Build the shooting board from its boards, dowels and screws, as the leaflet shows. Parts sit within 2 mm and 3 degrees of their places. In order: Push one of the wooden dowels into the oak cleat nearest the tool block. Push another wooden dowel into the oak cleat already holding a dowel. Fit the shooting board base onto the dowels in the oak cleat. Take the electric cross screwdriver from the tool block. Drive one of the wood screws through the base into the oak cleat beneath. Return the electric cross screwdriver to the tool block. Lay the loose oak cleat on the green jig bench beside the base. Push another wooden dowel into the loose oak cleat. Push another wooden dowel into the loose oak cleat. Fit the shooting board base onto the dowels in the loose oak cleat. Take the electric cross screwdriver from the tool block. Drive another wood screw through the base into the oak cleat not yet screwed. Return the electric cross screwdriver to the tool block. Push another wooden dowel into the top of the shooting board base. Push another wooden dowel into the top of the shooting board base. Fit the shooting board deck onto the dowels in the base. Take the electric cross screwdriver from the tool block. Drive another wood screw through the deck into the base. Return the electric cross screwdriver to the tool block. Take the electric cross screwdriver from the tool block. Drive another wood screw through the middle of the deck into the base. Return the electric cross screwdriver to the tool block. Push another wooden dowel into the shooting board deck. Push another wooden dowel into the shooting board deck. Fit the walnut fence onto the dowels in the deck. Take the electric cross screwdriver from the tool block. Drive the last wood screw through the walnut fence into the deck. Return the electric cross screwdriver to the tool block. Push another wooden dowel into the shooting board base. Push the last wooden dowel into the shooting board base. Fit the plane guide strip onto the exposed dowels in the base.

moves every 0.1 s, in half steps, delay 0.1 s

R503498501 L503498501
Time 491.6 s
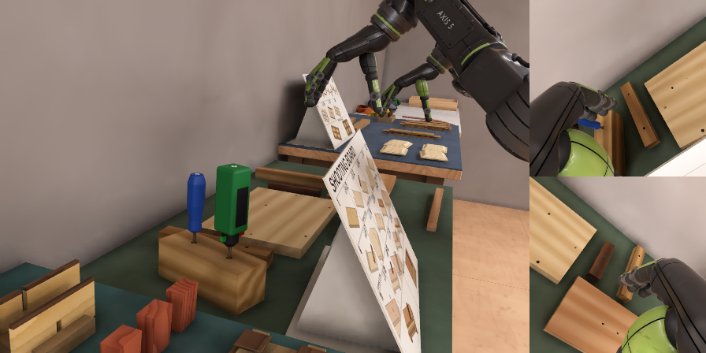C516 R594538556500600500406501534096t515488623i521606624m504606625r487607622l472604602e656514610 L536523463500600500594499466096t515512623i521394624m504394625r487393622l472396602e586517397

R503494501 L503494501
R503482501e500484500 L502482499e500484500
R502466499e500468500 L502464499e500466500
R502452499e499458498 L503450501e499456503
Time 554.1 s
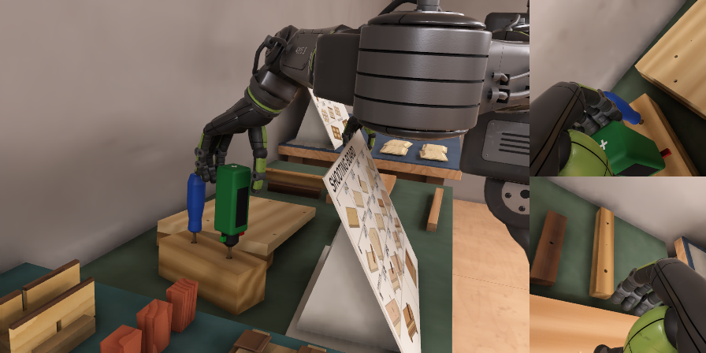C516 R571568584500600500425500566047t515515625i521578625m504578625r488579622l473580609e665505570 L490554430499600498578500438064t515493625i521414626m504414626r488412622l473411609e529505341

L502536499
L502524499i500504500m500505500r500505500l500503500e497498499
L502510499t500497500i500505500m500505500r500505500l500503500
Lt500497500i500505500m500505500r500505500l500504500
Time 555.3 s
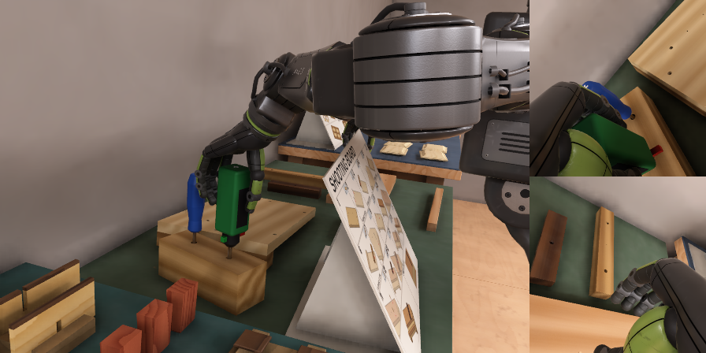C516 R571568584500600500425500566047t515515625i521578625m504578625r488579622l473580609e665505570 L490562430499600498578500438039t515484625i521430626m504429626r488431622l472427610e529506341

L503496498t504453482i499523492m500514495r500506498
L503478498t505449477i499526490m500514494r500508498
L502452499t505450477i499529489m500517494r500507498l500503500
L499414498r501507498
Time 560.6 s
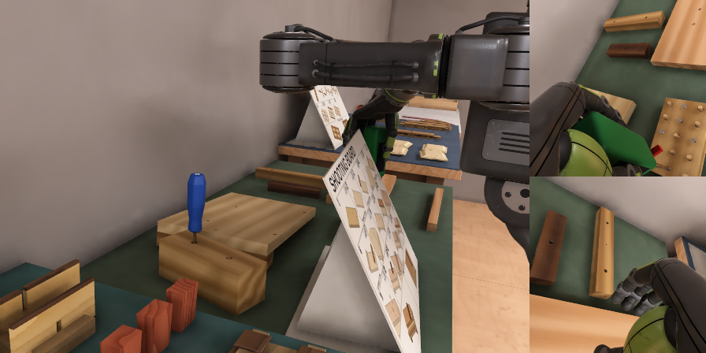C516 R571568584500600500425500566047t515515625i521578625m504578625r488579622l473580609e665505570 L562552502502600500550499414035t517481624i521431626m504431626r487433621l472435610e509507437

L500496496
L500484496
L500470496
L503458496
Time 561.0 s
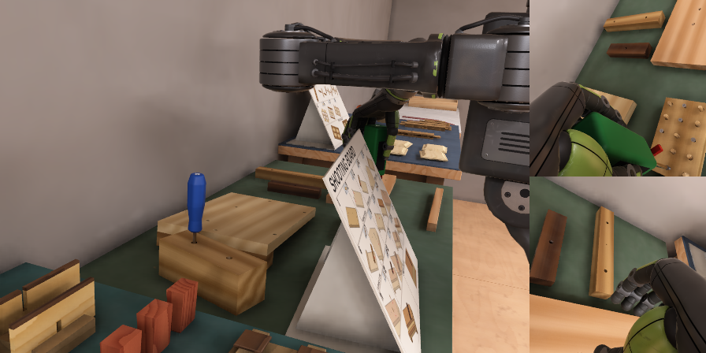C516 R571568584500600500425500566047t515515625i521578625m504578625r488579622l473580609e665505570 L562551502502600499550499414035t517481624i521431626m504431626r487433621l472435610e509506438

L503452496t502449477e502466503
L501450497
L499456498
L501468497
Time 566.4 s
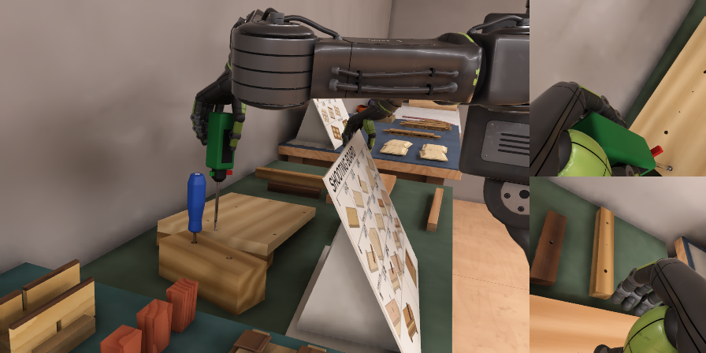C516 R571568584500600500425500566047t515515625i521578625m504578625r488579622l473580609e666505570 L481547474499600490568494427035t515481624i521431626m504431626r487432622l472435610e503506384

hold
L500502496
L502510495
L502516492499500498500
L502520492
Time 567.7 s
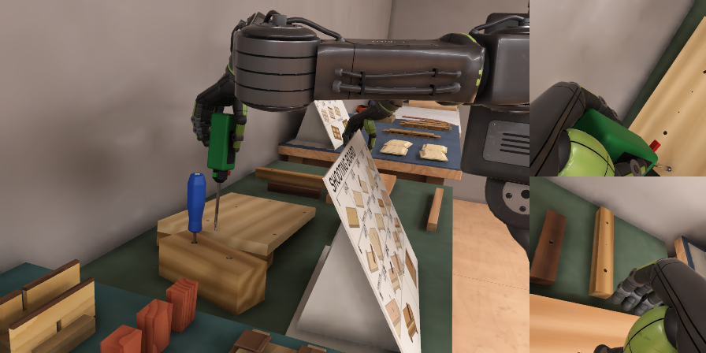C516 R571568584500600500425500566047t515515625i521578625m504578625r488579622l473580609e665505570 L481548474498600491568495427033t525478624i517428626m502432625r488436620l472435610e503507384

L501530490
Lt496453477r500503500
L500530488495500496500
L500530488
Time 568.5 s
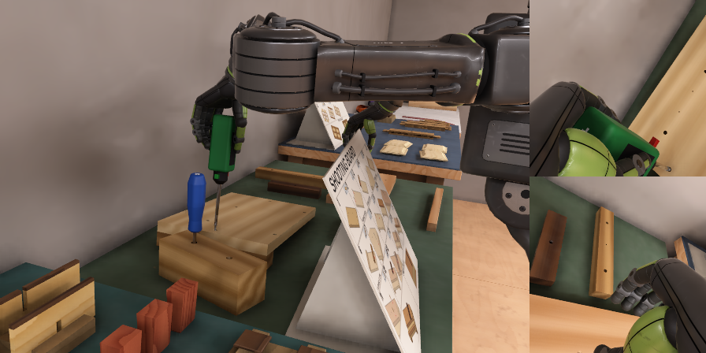C516 R571568584500600500425500566047t515515625i521578625m504578625r488579622l473580609e665505570 L481549474498600491569495428030t532475623i516427625m502434624r488440620l472435610e503508383

Lt491456479r500503499
L502532487
hold
L502532487
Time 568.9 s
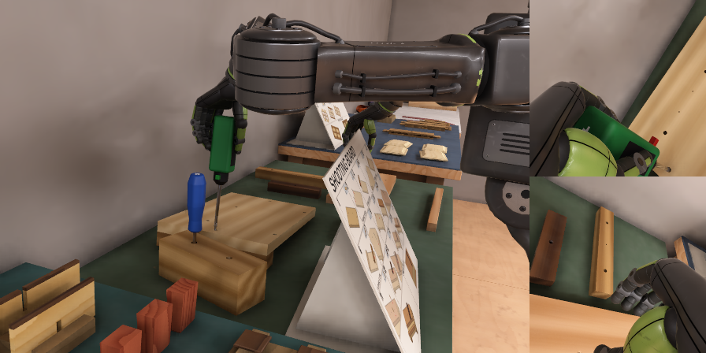C516 R571568584500600500425500566047t515515625i521578625m504578625r488579622l473580609e665505570 L481549474498600491569495428029t533475623i516427625m502435624r488442619l472435610e503508383

L503532489
L503534489
hold
L505534488
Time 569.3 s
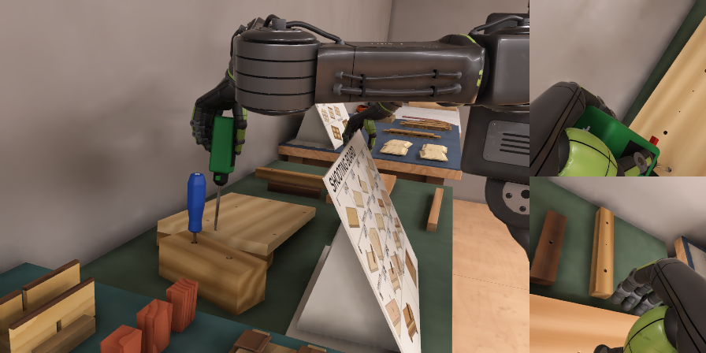C516 R571568584500600500425500566047t515515625i521578625m504578625r488579622l473580609e665505570 L481550474497600491569496428029t534475622i515427625m502435624r488442619l472435610e503508383

L504534486
L502536487
hold
L505536488
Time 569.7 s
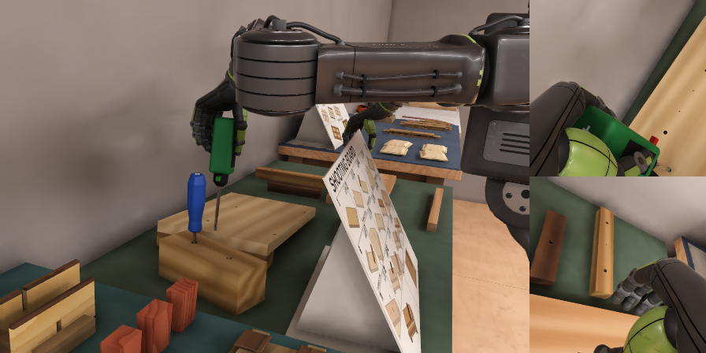C516 R571568584500600500425500566047t515515625i521578625m504578625r488579622l473580609e665505570 L481550474497600492569496428028t534474622i515427625m502435624r488442619l472435610e503508383

L505536488
L502536487
L502536487
hold
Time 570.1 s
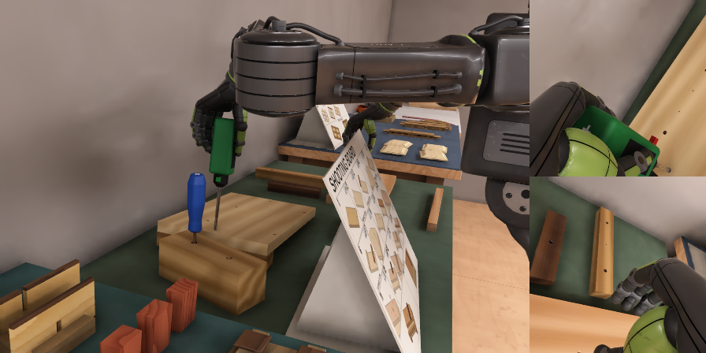C516 R571568584500600500425500566047t515515625i521578625m504578625r488579622l473580609e665505570 L481550474497600492569496428028t535474622i515427625m502435624r488443619l472435610e503508383

hold
hold
hold
hold
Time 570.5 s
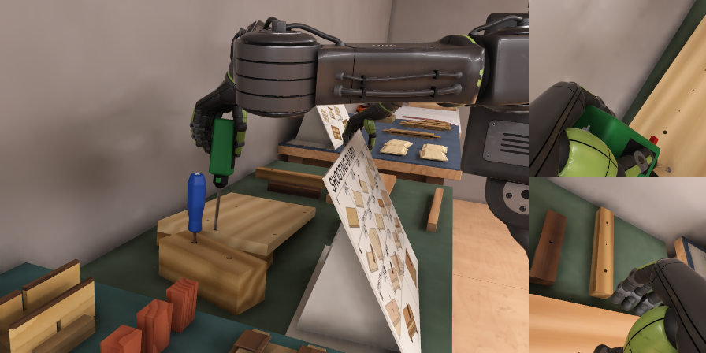C516 R571568584500600500425500566047t515515625i521578625m504578625r488579622l473580609e665505570 L481551474497600491569496428028t535474622i515427625m502435624r488443619l472435610e503509383

hold
L505532488
hold
hold
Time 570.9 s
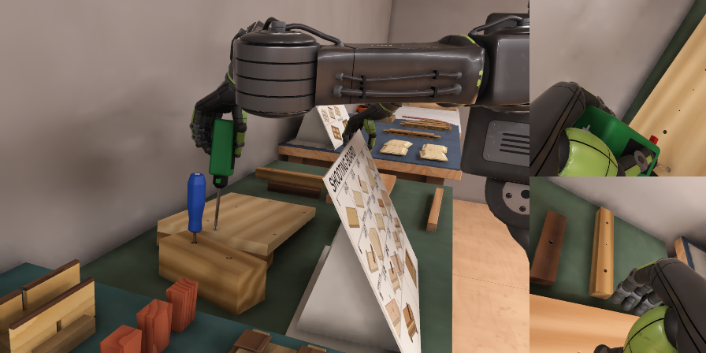C516 R571568584500600500425500566047t515515625i521578625m504578625r488579622l473580609e665505570 L481551474497600491569496428028t535474622i515427625m502435624r488443619l472435610e503509383

hold
hold
hold
hold
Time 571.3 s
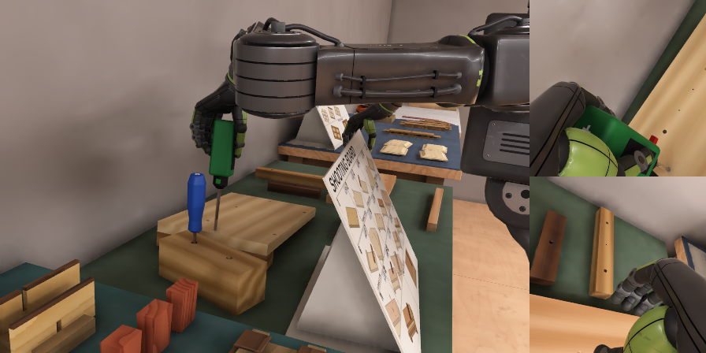C516 R571568584500600500425500566047t515515625i521578625m504578625r488579622l473580609e665505570 L481551474497600491569496428028t535474622i515427625m502435624r488443619l472435610e503509383

hold
hold
hold
hold
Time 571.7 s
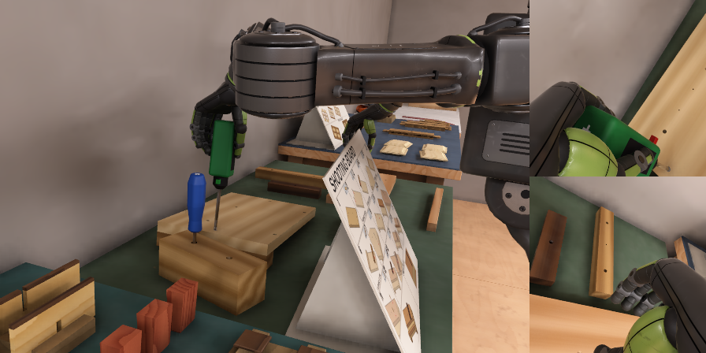C516 R571568584500600500425500566047t515515625i521578625m504578625r488579622l473580609e665505570 L480551473497600491569496428027t536473622i515427625m502435624r488443619l472435610e503509383

Lr500500501
hold
Lr500498501
Lr500495501
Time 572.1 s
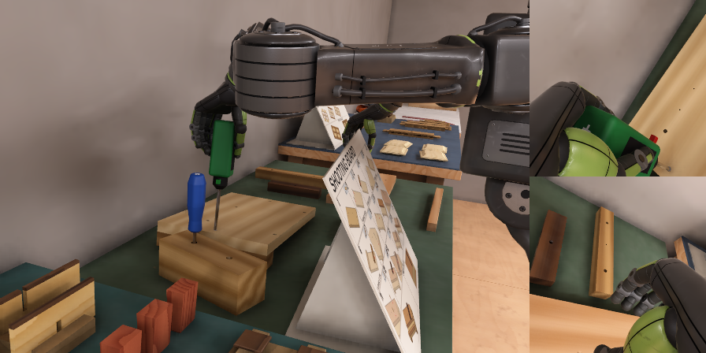C516 R571568584500600500425500566047t515515625i521578625m504578625r488579622l473580609e665505570 L480551473497600491570496428027t536473622i515426625m502435624r488443620l472435610e503509383

hold
Lr500501500
Lr500505498
hold
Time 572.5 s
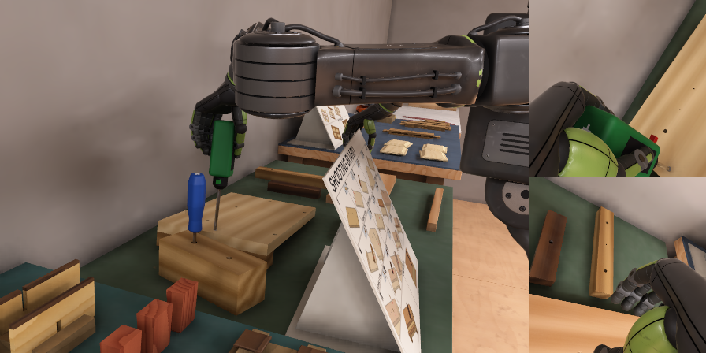C516 R571568584500600500425500566047t515515625i521578625m504578625r488579622l473580609e665505570 L480551473497600491570496428027t536473622i515426625m502435624r488440621l472435610e503509383

Lr499500500
hold
hold
L502508492t486464485i505529492m503509497r500498501
L505486488499504494500t485471490i505525494m502507498r501498501
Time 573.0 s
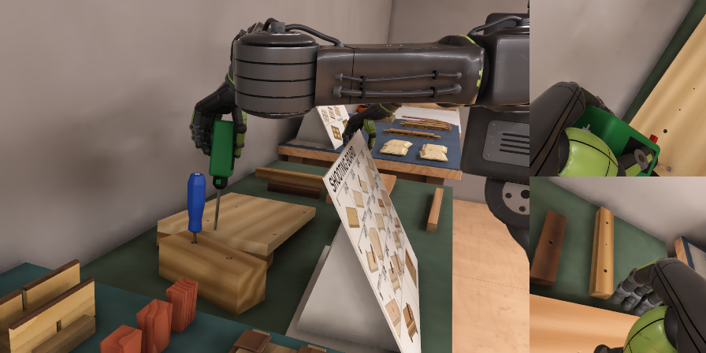C516 R571568584500600500425500566047t515515625i521578625m504578625r488579622l473580609e665505570 L480551473497600491570496428027t536473622i515426625m502435624r487442620l472435610e503509383

L521458468503502494500t485476493i505522495m502506498
L541438443506500494500t488478494i503519496r500499500
L556442416509498495500t494478494i501517496m501508497r500503499
L557462397509498495500t497478494i500514497m501507498
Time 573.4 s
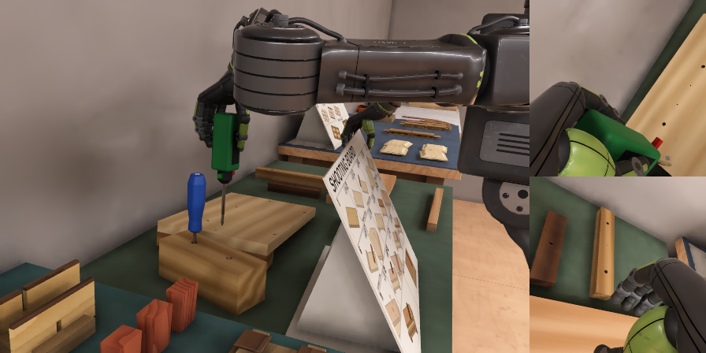C516 R571568584500600500425500566047t515515625i521578625m504578625r488579622l473580609e666505570 L486543465500600494569495428034t526479624i520427626m503432626r487436622l472435610e507505371

L531478387506498494500t499479495i500513498
L499484384504498495500t500480495i500512498m501506498
L483488388t499481495r500503499
L483492404503500496500r500502499
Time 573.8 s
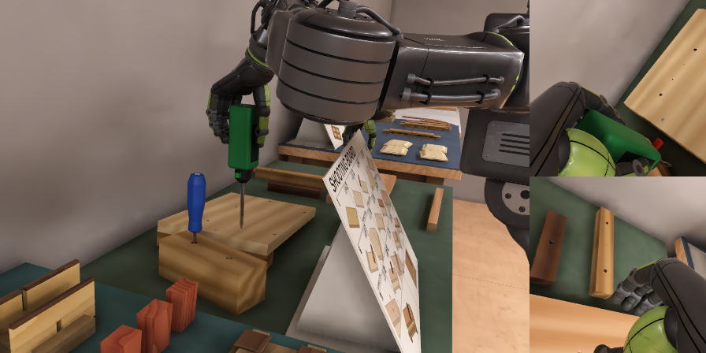C516 R571568584500600500425500566047t515515625i521578625m504578625r488579622l473580609e666505570 L491539445503600498570497429034t527479624i520427626m504432626r487437622l472435610e517505353

L489502435t498482496
L495514466
L500512488m500505498
Lt497483496
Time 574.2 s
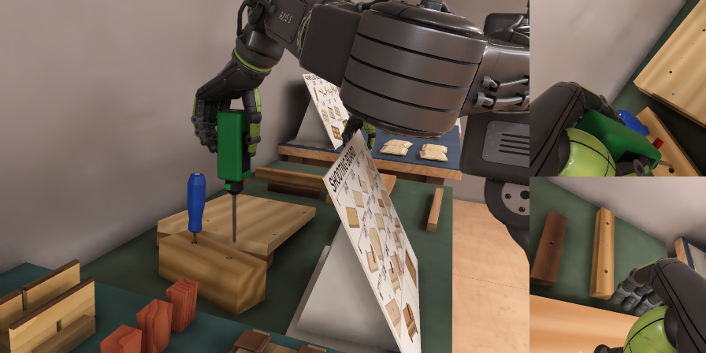C516 R571568584500600500425500566047t515515625i521578625m504578625r488579622l473580609e665505570 L488541430504600500570497429034t528479624i519427626m504432626r487438622l472435610e528504341

hold
Lt497482496
hold
L503500496501502502500
L503504496499506503500
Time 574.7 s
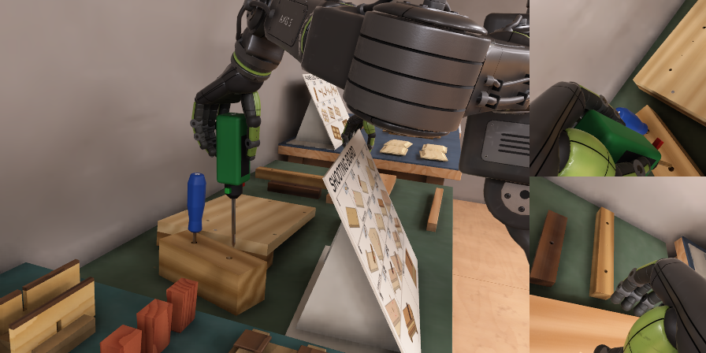C516 R571568584500600500425500566047t515515625i521578625m504578625r488579622l473580609e665505570 L488541430504600499570497429034t528479624i519427626m503432626r487438622l472435610e529504341

L504508495498512505500
L504512495499516507500
L504514495
L503514496501504502500
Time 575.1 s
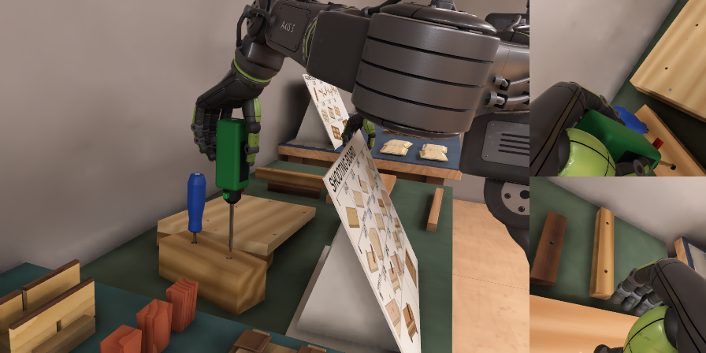C516 R571568584500600500425500566047t515515625i521578625m504578625r488579622l473580609e665505570 L488543429501600499564499423034t528479624i519427626m503432626r487438622l472435610e530504340

L502512499
L502508499
L502502499
hold
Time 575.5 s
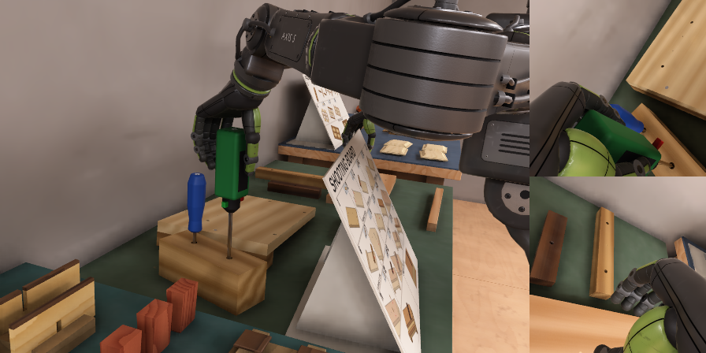C516 R571568584500600500425500566047t515515625i521578625m504578625r488579622l473580609e665505570 L488547429500600499563499422034t528479624i519427626m503432626r487438622l472435610e531504339

hold
L503504498
L503514498
L502528499
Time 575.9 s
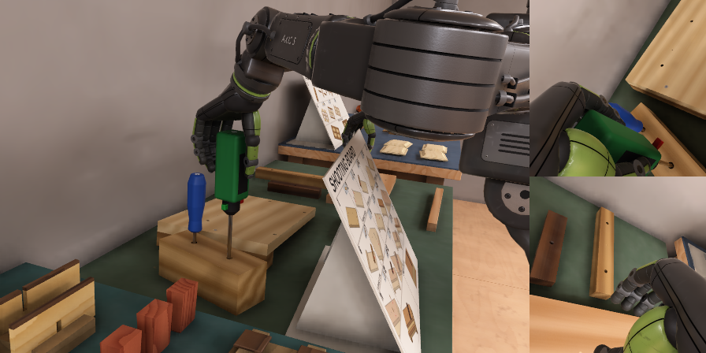C516 R571568584500600500425500566047t515515625i521578625m504578625r488579622l473580609e665505570 L488548429500600499563499422034t528479624i519427626m503432626r487438622l472435610e531504339

L502536499
L502542499
L502540499
L503530501
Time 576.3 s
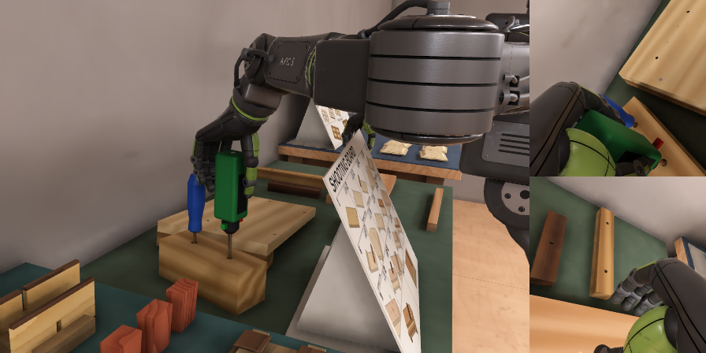C516 R571568584500600500425500566047t515515625i521578625m504578625r488579622l473580609e665505570 L488557429500600499563499422034t528479624i519427626m503432626r487438622l472435610e531505339

L504518500499500498500
L503506498
hold
hold
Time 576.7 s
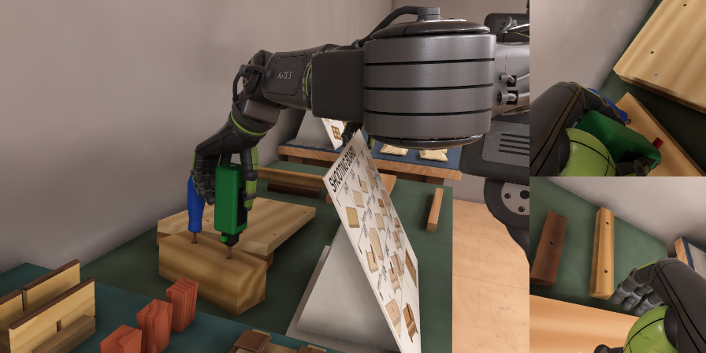C516 R571568584500600500425500566047t515515625i521578625m504578625r488579622l473580609e665505570 L489561429501600498563498422034t528479624i519427626m503432626r487438622l472435610e531506339

L502496499
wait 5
Lt499491499i500506499m500503499r500501500
Lt501500500i500501500m500501500r500501500
Lt500502500i500498500m500498500r500498500l500498500
Lt500503500i500495500m500495500r500495500l500495500
Lt496509499i500490499m500486499r500485500l499484500
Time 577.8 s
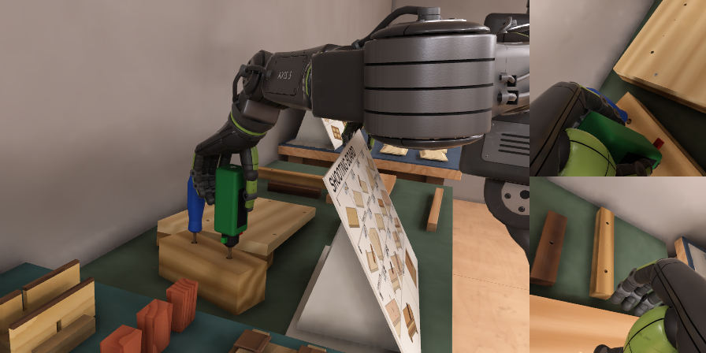C516 R571568584500600500425500566047t515515625i521578625m504578625r488579622l473580609e665505570 L488561429500600498563498422040t528482624i519425626m503430626r487436622l472433610e531506339

L502498499t492512500i501488499m500484500r500479500l499481500
Lt490508500i501492499l501486500
Lt492503500i501497500m501495500
Lt495500500l501497499
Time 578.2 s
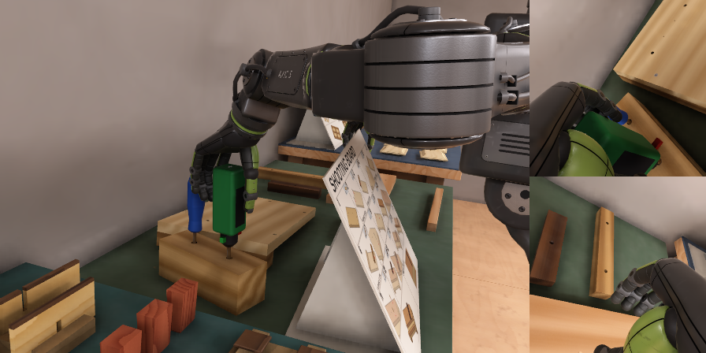C516 R571568584500600500425500566047t515515625i521578625m504578625r488579622l473580609e665505570 L488561429500600498563498422063t519492624i520414625m503415626r487416622l472414610e531506339

Lt497500500
Lr501499500
Ll500499500
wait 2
L502490499t500505500i500495500m500495500r500495500l500497500
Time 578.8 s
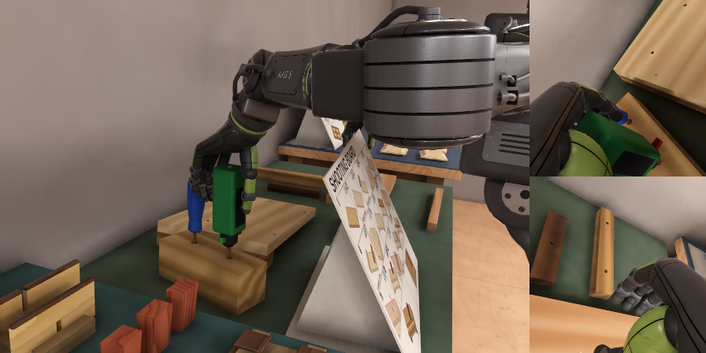C516 R571568584500600500425500566047t515515625i521578625m504578625r488579622l473580609e665505570 L488561429501600498563498422063t515492624i521414626m504414625r488414622l473412609e531506339

L502472499
L502448499
L502422499l500498499
L501414497
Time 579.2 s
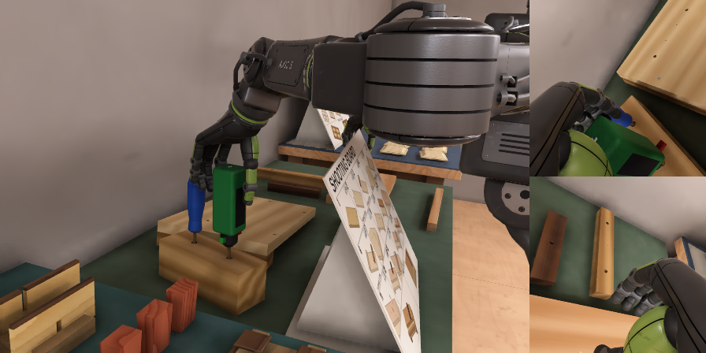C516 R571568584500600500425500566047t515515625i521578625m504578625r488579622l473580609e665505570 L489555429501600498563498422072t515497624i521409626m504410625r488409622l472409609e531506339

L501426497
L502450499500502500500l500499500
hold
L500494500
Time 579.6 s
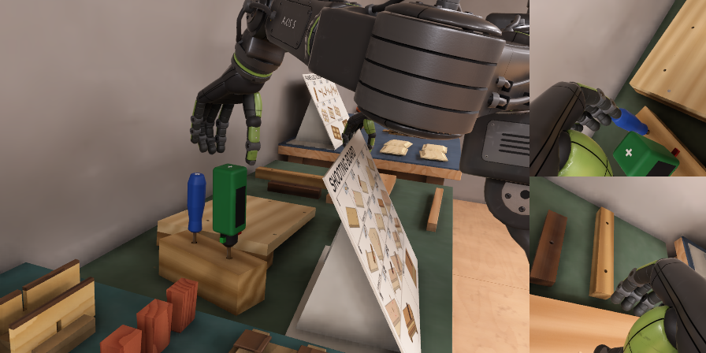C516 R571568584500600500425500566047t515515625i521578625m504578625r488579622l473580609e665505570 L489540429500600499562499422073t515497624i521409626m504409625r488409622l472407608e530504340

hold
hold
B500497501
B502490503
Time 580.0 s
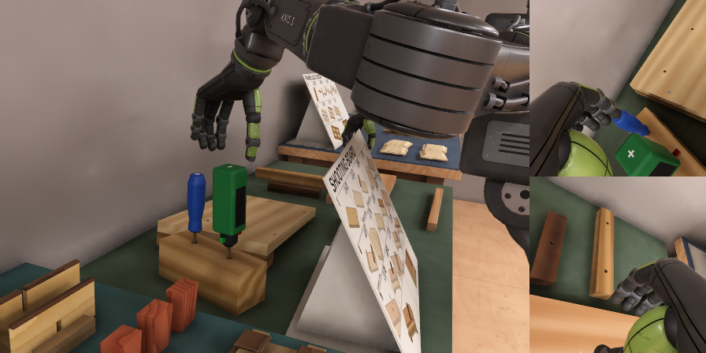C516 R571568584500600500425500566047t515515625i521578625m504578625r488579622l473580609e665505570 L489540429501600498562498422073t515497624i521409626m504409625r488409622l472407608e530504340

B504479507
B506468511
L506496511 B507459515
B508451517
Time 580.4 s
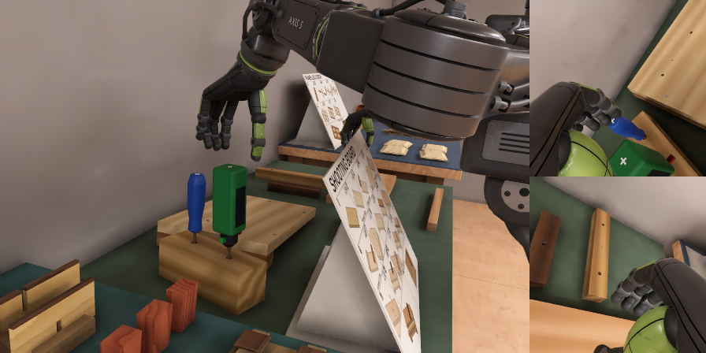C516 R571567589500600500423500564047t515515625i521578625m504578625r488579622l473580609e666505579 L491540433501600499564499423073t515497624i521409626m504409625r488409622l472407608e534504346

B509446519
B511442520
B511441520
B510443520
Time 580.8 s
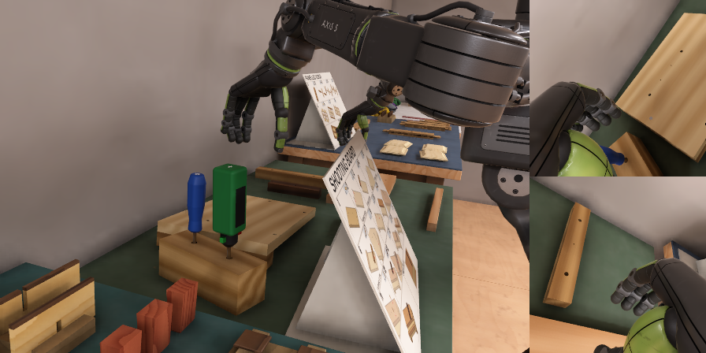C516 R570568612500600500420500559047t515515625i521578625m504578625r488579622l473580609e665505610 L501539451501600499569499427073t515497624i521409626m504409625r488409622l472407608e551504369

B509447519
B509452517
B507459514
B505469511
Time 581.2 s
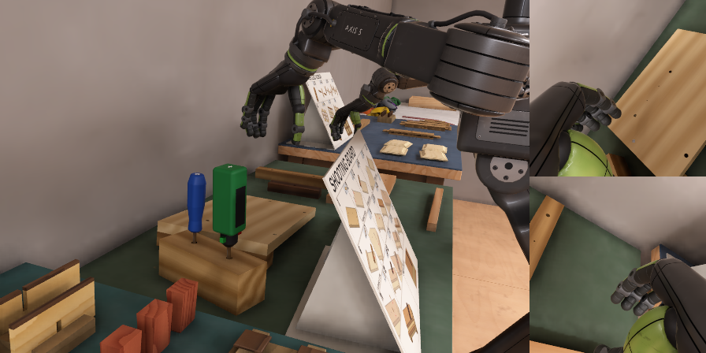C516 R569568632500600500416500555047t515515625i521578625m504578625r488579622l473580609e663505633 L508539467501600498572498431073t515497624i521409626m504409625r488409622l472407608e562504386

B503480507
B502491503
hold
hold
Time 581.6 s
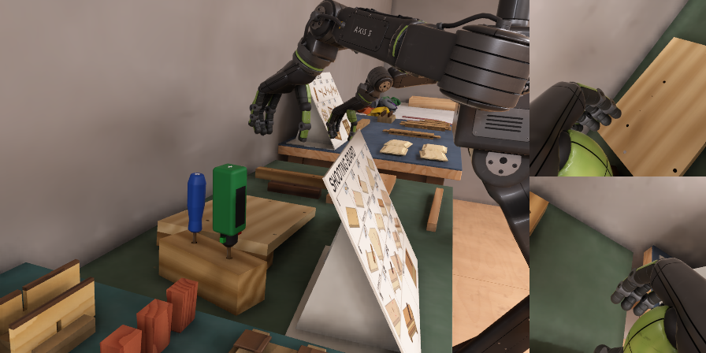C516 R568568638500600500415500553047t515515625i521578625m504578625r488579622l473580609e663505639 L510540472501600498574498432073t515497624i521409626m504409625r488409622l472407608e565504390

hold
hold
hold
hold
